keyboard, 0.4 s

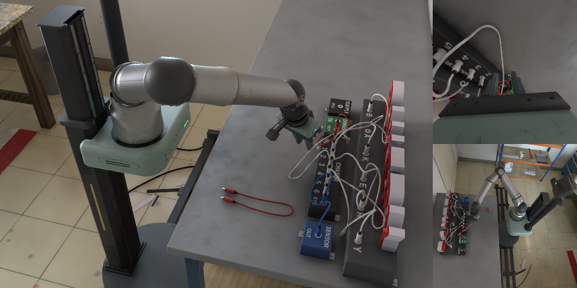R 221 861 1007, 28 93 26, -68 0 74, 28. Base. Camera 1764, -2 65 76, 100 4 0

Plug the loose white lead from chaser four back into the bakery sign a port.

> d6 f19 w1 x3
